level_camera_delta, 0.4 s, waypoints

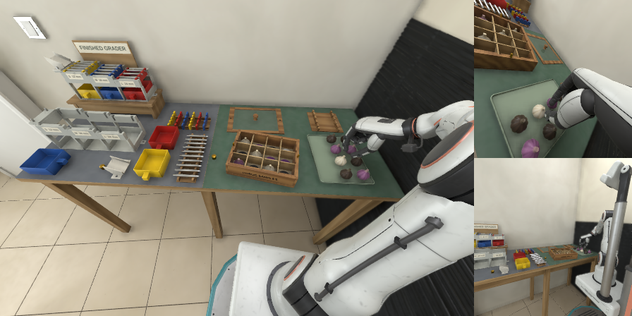R 460 528 473, -4 100 7, -51 -8 86, 4, tips 21 48 176, 22 85 178, 8 62 105, -14 57 94, -30 55 84. Base. Camera 614, 0 77 64, 100 0 0

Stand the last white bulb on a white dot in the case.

R489523499500500500498t500502500i500497500m500500500r500500499l500501499 B500500500
